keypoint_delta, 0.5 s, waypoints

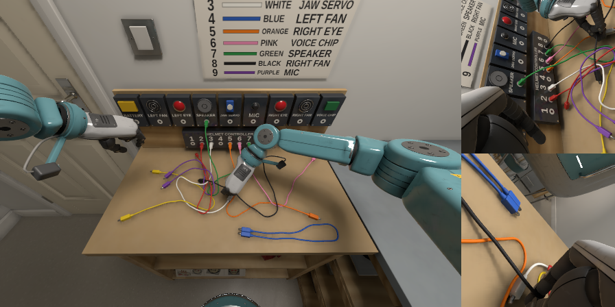R -9 468 283, -35 91 22, -53 0 -85, 0, tips 12 44 124, 17 50 125, 5 36 71. L -267 296 313, -24 91 35, -81 1 -58, 11, tips 14 -29 124, 15 -65 125, 6 -43 74. Base. Head 0 46. Camera 493, 0 72 70, 100 0 0

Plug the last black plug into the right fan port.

R512471495t507528487i504476488m500499501 Lt500501500i500500500m500500499 E501500
